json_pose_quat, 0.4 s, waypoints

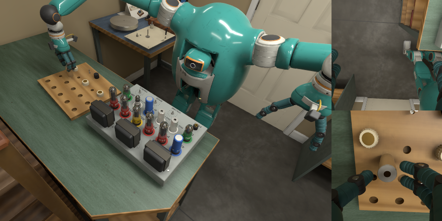R 460 -512 79, 0 0 -100, 0 100 0, 37, tips 0 -27 145, 12 26 147, -12 27 147. L 342 401 273, 0 0 -100, 0 -100 0, 126, tips 0 75 145, 12 -74 147, -12 -74 147. Base. Camera 824 298 650, -59 -35 -73, -61 79 11
{"right": {"position": [0.460, -0.512, 0.079], "rotation": [0.001, 0.000, -1.000, -0.001], "gripper": 0.037, "thumb": [0.000, -0.027, 0.145], "index": [0.012, 0.026, 0.147], "middle": [-0.012, 0.027, 0.147]}, "left": {"position": [0.342, 0.401, 0.273], "rotation": [0.000, 1.000, 0.001, -0.001], "gripper": 0.126, "thumb": [0.000, 0.075, 0.145], "index": [0.012, -0.074, 0.147], "middle": [-0.012, -0.074, 0.147]}, "base": [0.000, 0.000, 0.000]}

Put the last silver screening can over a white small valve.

{"right": {"position": [0.460, -0.512, 0.068], "rotation": [0.000, -0.001, -1.000, -0.001], "gripper": 0.022, "thumb": [0.000, -0.020, 0.145], "index": [0.012, 0.017, 0.147], "middle": [-0.012, 0.019, 0.147]}}
